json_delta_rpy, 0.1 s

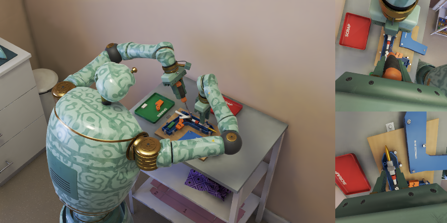R 536 -202 79, 0 0 -100, -100 -9 0, 27. L 508 -84 178, 3 -42 -91, -100 -9 0, 31. Base. Camera -623 -1019 1514, 53 48 -70, 67 -75 0

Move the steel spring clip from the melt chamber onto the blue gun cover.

{"left": {"grip": 0.00}}
